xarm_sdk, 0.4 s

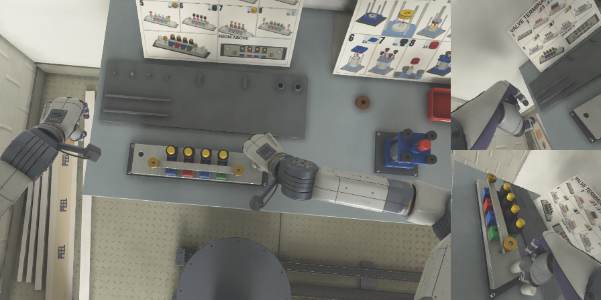R 470 10 72, 0 0 -100, 71 71 0, 16, tips 5 23 124, 15 65 125, 7 44 74, -10 40 66, -21 39 59. L 496 417 193, 0 0 -100, -100 0 0, 16, tips 15 -25 124, 15 -68 125, 6 -44 75, -10 -41 66, -21 -39 60. Camera 325 86 1078, 16 0 -99, 9 -100 1
right.set_servo_cartesian([470.2, 10.2, 72.2, -180.0, 0.3, 135.1])
right.set_gripper_position(146)
right.move_thumb(5.3, 22.7, 124.0)
right.move_index(15.3, 64.8, 125.3)
right.move_middle(6.7, 43.7, 73.9)
right.move_ring(-9.7, 40.4, 66.0)
right.move_little(-21.4, 38.7, 59.2)
left.set_servo_cartesian([495.7, 416.8, 193.0, 179.9, 0.3, -89.9])
left.set_gripper_position(140)
left.move_thumb(14.9, -25.1, 123.8)
left.move_index(15.3, -67.8, 125.3)
left.move_middle(6.1, -43.9, 74.5)
left.move_ring(-9.8, -40.6, 66.3)
left.move_little(-21.4, -38.7, 59.8)

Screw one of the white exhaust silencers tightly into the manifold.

right.set_servo_cartesian([454.5, 7.3, 72.2, -180.1, -0.1, 135.2])
right.set_gripper_position(70)
right.move_thumb(20.3, 32.6, 124.0)
right.move_index(15.3, 65.8, 125.3)
right.move_middle(6.6, 43.8, 73.3)
right.move_ring(-9.7, 40.6, 66.0)
right.move_little(-21.2, 38.6, 59.1)
left.set_servo_cartesian([494.9, 417.8, 193.4, 180.0, 0.2, -89.9])
left.set_gripper_position(141)
left.move_thumb(15.1, -25.3, 123.9)
left.move_index(15.2, -67.9, 125.2)
left.move_middle(6.0, -43.9, 74.5)
left.move_ring(-9.8, -40.6, 65.8)
left.move_little(-21.2, -38.6, 59.8)
